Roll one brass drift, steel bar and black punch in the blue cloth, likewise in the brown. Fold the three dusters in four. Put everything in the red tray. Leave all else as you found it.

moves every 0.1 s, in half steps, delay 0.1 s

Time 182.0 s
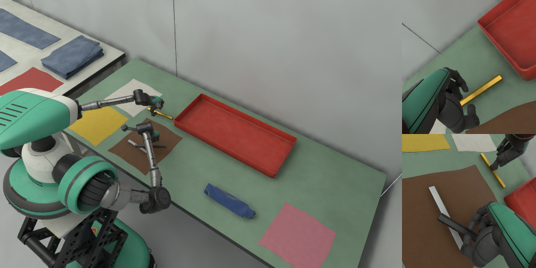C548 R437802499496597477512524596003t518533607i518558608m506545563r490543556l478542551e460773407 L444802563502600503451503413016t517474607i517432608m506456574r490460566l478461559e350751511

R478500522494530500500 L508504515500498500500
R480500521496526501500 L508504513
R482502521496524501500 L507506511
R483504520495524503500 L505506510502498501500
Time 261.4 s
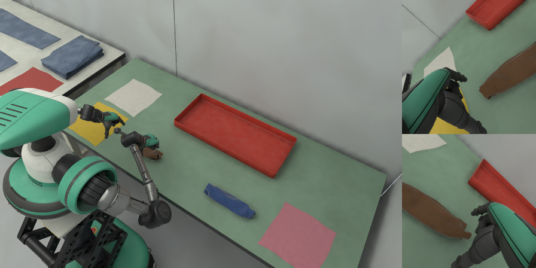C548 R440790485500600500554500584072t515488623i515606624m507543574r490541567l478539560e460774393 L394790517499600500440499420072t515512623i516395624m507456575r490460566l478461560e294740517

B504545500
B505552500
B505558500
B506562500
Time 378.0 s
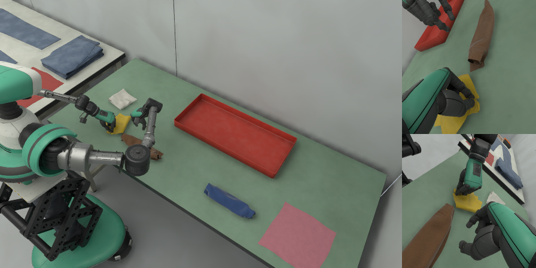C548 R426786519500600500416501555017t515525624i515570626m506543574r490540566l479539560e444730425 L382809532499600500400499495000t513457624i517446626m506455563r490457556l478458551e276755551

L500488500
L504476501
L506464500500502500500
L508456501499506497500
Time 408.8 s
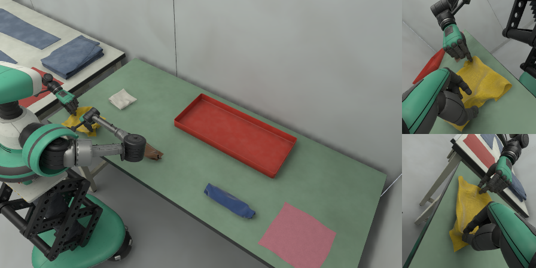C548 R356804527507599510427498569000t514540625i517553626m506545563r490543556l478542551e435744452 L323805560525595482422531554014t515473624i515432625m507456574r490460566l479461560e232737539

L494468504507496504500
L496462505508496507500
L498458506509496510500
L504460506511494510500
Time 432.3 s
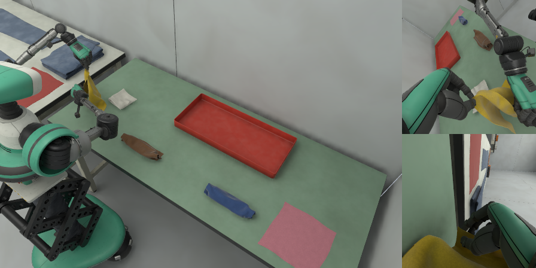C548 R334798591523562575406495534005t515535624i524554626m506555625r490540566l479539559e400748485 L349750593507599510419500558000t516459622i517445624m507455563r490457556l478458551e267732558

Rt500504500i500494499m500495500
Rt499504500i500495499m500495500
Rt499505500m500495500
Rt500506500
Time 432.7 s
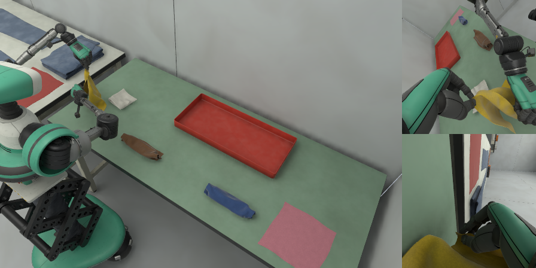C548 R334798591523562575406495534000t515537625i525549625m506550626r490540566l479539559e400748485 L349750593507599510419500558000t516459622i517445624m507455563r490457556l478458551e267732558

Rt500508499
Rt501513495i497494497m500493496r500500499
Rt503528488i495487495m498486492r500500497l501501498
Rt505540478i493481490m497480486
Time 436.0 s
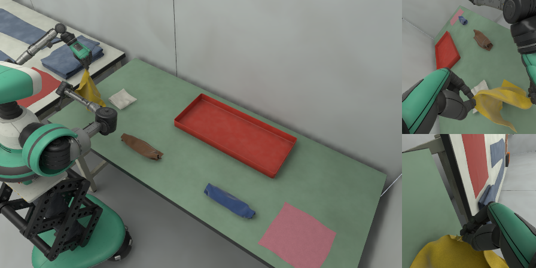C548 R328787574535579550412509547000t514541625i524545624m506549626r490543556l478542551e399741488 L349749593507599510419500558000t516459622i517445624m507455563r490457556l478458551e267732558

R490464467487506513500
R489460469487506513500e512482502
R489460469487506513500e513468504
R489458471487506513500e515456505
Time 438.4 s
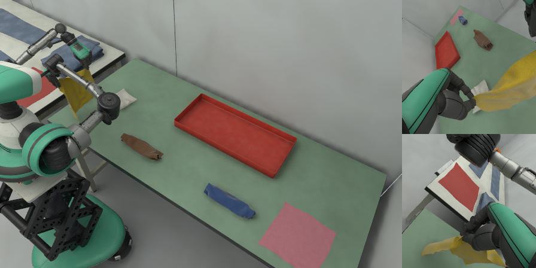C548 R322749554510598514419500558000t514541625i524545624m506549626r490543556l478542551e406722489 L349750593507599510419500558000t516459622i517445624m507455563r490457556l478458551e267732558

hold
hold
hold
hold
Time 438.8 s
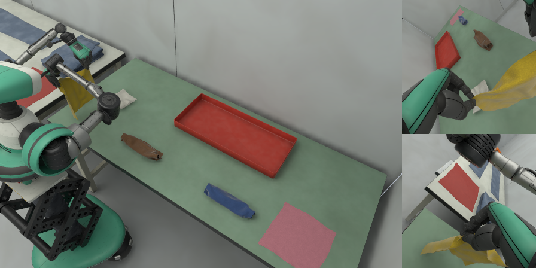C548 R322749554510598514419500558000t514541625i524545624m506549626r490543556l478542551e406722489 L349750593507599510419500558000t516459622i517445624m507455563r490457556l478458551e267732558

hold
hold
hold
hold
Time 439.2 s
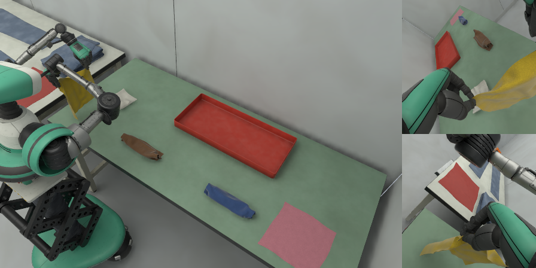C548 R322749554510598514419500558000t514541625i524545624m506549626r490543556l478542551e406722489 L349750593507599510419500558000t516459622i517445624m507455563r490457556l478458551e267732558

hold
hold
hold
hold
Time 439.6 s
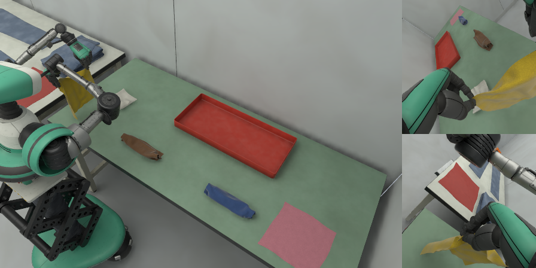C548 R322749554510598514419500558000t514541625i524545624m506549626r490543556l478542551e406722489 L349750593507599510419500558000t516459622i517445624m507455563r490457556l478458551e267732558

hold
hold
R501504496499500502500 L503504497
R504510493499500504500 L504510493
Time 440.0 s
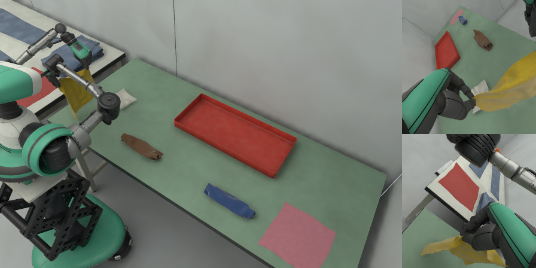C548 R322749554510598514419500558000t514541625i524545624m506549626r490543556l478542551e406722489 L349750593507599510419500558000t516459622i517445624m507455563r490457556l478458551e267732558

R508518488498500506500 L508518488501500503500
R513522487498500506500 L511522487503500505500
R517528482499500508500 L517528482504500506500
R521532482499500508500 L522530480504500506500
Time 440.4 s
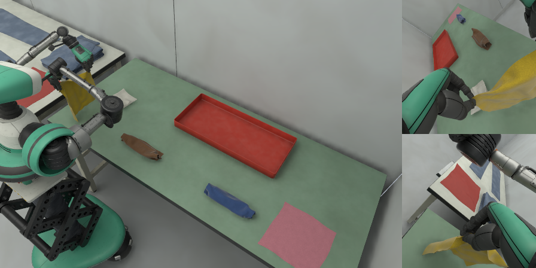C548 R323753552507599514418497558000t514541625i524545624m506549626r490543556l478542551e409725487 L350753591505599511419497558000t516459622i517445624m507455563r490457556l478458551e267733558

R522532478499500508500e536524474 L525532477504500506500
R524530479502500507500 L527528477
R526528479503500505500 L527528477503500503500
R528526480503500505500 L526526479504500506500e511504499
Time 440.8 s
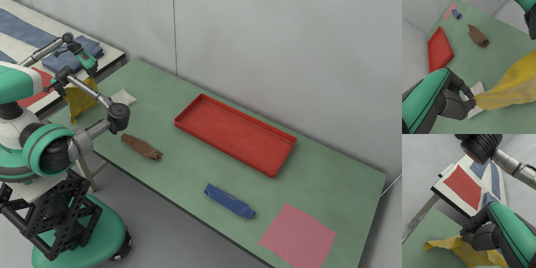C548 R328760548501599514419492558000t514541625i524545624m506549626r490543556l478542551e415730482 L355760587502599514419493558000t516459622i517445624m507455563r490457556l478458551e269736558

R529528478503500505500 L529526478504500506500e515502501
R529528476504500506500 L529526478504500506500e516504501
R529530478 L529528478
R528530480503500505500 L528528480503500503500
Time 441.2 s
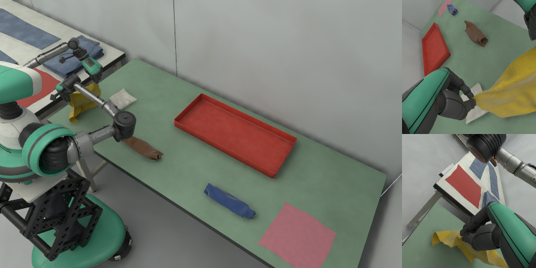C548 R333765543497598517419488558000t514541625i523544624m506549626r490543556l478542551e422735475 L361766583497599517419488558000t516459622i517445624m507455563r490457556l478458551e272737558

R527528482503500505500 L528528480503500505500
R528530480503500505500 L525530481504500506500
R526530479503500505500 L526530479504500506500
R526530479503500505500 L526530479505500504500
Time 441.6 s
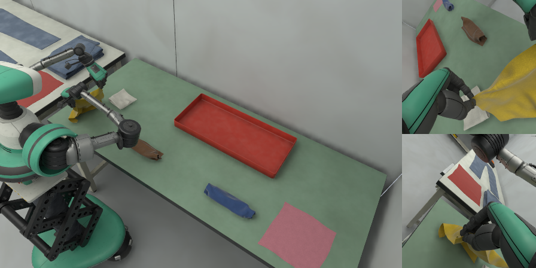C548 R339772539494598519420484557000t514541625i524544624m506549626r490543556l478542551e427740467 L366772579494598519420484557000t516459622i517445624m507455563r490457556l478458551e276739558

R525530481504500506500 L528530480503500503500
R525530481 L525528483503500503500
R523530482503500503500 L522526484503500505500
R520524486503500503500 L519524487
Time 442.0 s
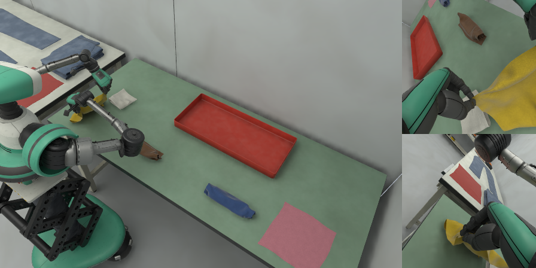C548 R344778536491597521420480557000t514541625i524544624m506549626r490543556l478542551e432744458 L371778575491597521420480557000t516459622i517445624m507455563r490457556l478458551e280741557

R514518490 L516518489501500503500
R509512492501500503500 L511512493
R504506495 L506506496502500501500
L501502498
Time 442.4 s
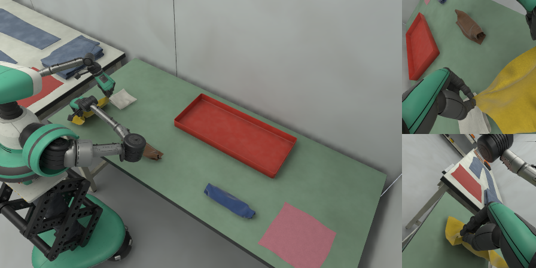C548 R347781534489597523421477557000t514541625i524544624m506549626r490543556l478542551e434746453 L374781573489597522421478557000t516459622i517445624m507455563r490457556l478458551e284743557

hold
hold
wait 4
R500500500
R503504497 L503502499
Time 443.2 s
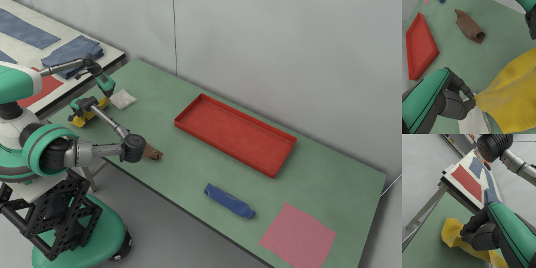C548 R347781533489597523421477557000t514541625i524544624m506549626r490543556l478542551e434746452 L374781573489597523421478557000t516459622i517445624m507455563r490457556l478458551e284743557

R506508494 L508508496501500503500
R512514489501500503500 L513514492
R515518486503500503500 L518518489501500503500
R520524484503500503500 L522524486503500503500
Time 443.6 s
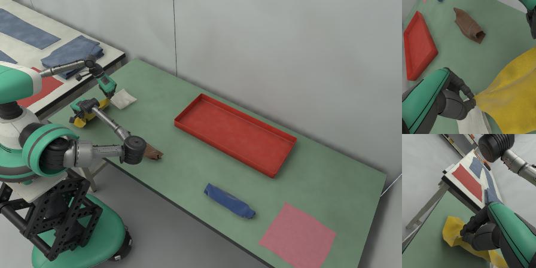C548 R348784532488596523421476557000t514541625i524544624m506549626r490543556l478542551e434747450 L376783572488596523421476556000t516459622i517445624m507455563r490457556l478458551e285743557

R521526482503500503500 L525526483503500503500
R523528482503500505500 L524526485503500503500
R523526482e512496466 L524526485503500503500
R523528480501500503500 L524528485503500503500
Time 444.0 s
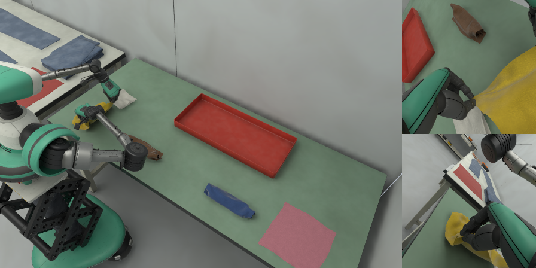C548 R353789529485596525422473556000t514541625i524544624m506549626r490543556l478542551e436748443 L381789569485596525422473556000t516459622i517445624m507455563r490457556l478458551e290745556

R523526482503500503500 L527526484
R523528480 L527526484501500503500
R523526480501500503500 L525526483503500503500
R523526480501500503500 L525526483503500503500
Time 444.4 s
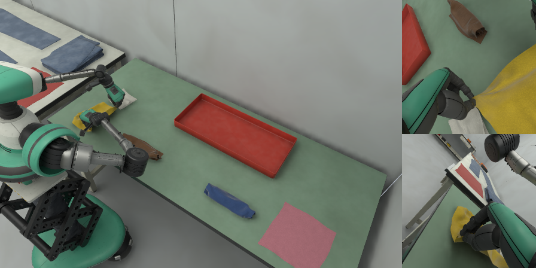C548 R357794525484595527422471556000t514541625i524545624m506549626r490543556l478542551e438748436 L386794566483595526422471556000t516459622i517445624m507455563r490457556l478458551e295746554

R523526482503500503500 L524524485
R523526482 L527524484502500501500
R523526480501500503500 L527526484504500501500
R523524480501500504500 L525526483503500503500
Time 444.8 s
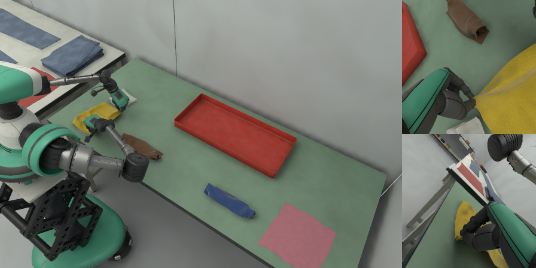C548 R362800521482594528423469555000t514541625i524545624m506549626r490543556l478542551e439747429 L391800563482594528423469555000t516459622i517445624m507455563r490457556l478458551e300748552

R523524480 L524524485
R522524484501500503500 L524522485e526498492
R520520486 L522518486502500501500e524498491
R516514489502500501500 L516512489
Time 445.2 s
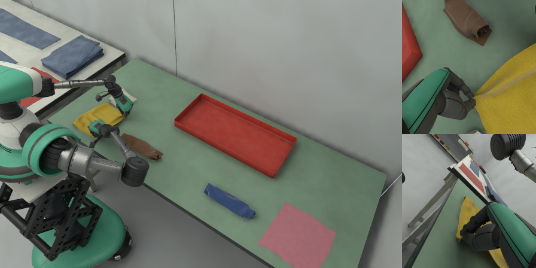C548 R367805518480594529423467555000t514541625i524545624m506549626r490543556l478542551e439747424 L396805560480594529423467555000t516459622i517445624m507455563r490457556l478458551e306749550

R510510491 L511510491
L505506497500500500500
hold
hold
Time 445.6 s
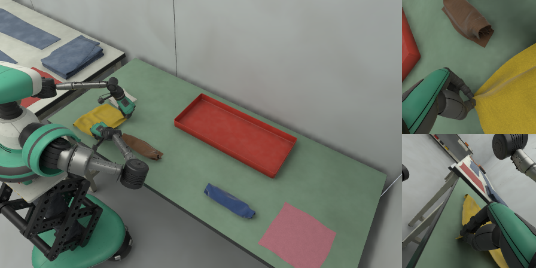C548 R368806516480593530423466555000t514541625i524545624m506549626r490543556l478542551e439746421 L398807559480593530423466555000t516459622i517445624m507455563r490457556l478458551e309749548

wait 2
R501500498t506535481i495488493m498483488r500500501 Lt503472485i505529484r500500501l500500501
Rt503517492i498500499m500496495r501498503l500500502 L501498498t501488494i502514493m500501504r500500503
Rt501494499i501516502m500512499r500499505l501498503 Lt499507501i499495500m499501509r500502508l501501504
Rt501485501i503522503m500517500r500499505l501498507 Lt499515502i498488501m499501506r500501506l501502505
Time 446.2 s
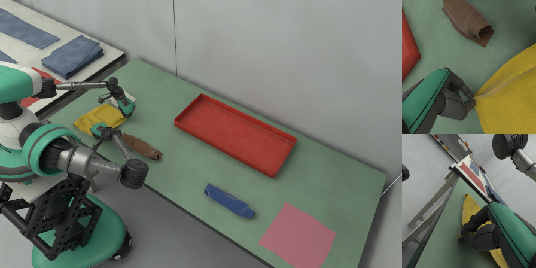C548 R369807516480593530423466555000t513542624i523547624m507551625r490542558l478542552e439746421 L398806558480593530423466555000t516459622i516445624m507456566r490458558l478458552e309749548

Rt502483501i500520500m499517500r500499504l501498506 L500500500t499516503i498486502r500501503
Rt501489501i499510500m500509500r500500502 Lt500510501i499491501m500500502r500500502
Rt500497500i499502499m500502500r500500502l500500502 Lt500503500i500497500r500500502l500500502
Rr500500502l500500501 Lm500500502r500500502
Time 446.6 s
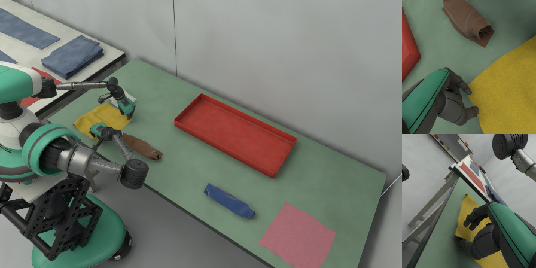C548 R368807516480593530423466555028t515526625i523569625m506569625r490541563l479539559e439746421 L398806558480593530423466555015t515474624i515432625m506457571r490459564l478460557e309749548

Rr500500502 Li500501500m500500502l500500502
R503498499i500499500r500500502 L503500499m500500502r500501501
L503498497
R503500497r500499501 L503498497t500499500l501501501
R503500497
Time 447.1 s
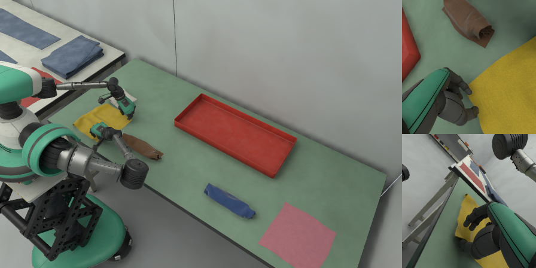C548 R369806516480593530423466555026t515526625i524567625m506568625r490541566l479539559e440746421 L399806558480593530423466555015t515474624i515433625m506457574r490460566l478460559e309749548

L503500499
R503498499
L503500499
hold
